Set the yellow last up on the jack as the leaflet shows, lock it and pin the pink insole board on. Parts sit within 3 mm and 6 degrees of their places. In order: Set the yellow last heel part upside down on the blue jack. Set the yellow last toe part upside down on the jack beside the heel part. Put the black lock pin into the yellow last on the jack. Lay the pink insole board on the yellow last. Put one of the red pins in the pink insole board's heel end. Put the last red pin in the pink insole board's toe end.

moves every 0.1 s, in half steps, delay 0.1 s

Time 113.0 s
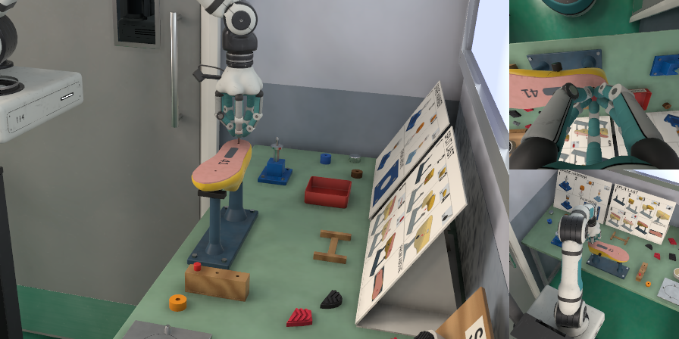C522 R495614584502600501595498531007t500489646i511497646m507509646r493509647l489496646e411492576

R499500498
R500498500
R501498502t500526481i466511468m477472470r523470467l534512469
R500500500
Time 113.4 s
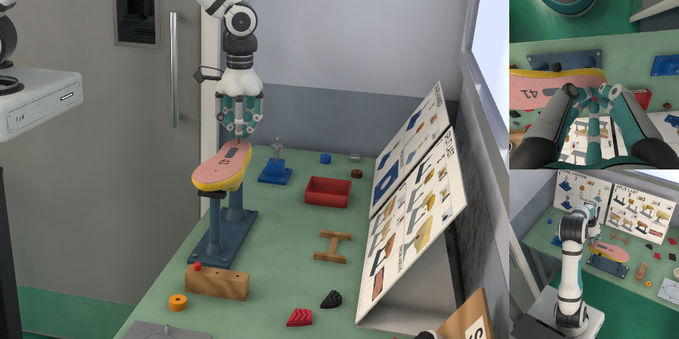C522 R495614584502600501595498531007t500489646i511497646m507509646r493509647l489496646e411492576

R499504498
R497504499
R497504499
R497506499
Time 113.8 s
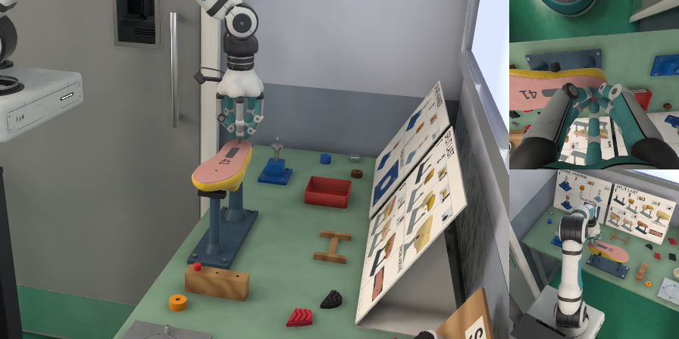C522 R495615584502600501595498531007t500489646i511497646m507509646r493509647l489497646e412493576

R498508497
R498508497
R496508498
R497504499
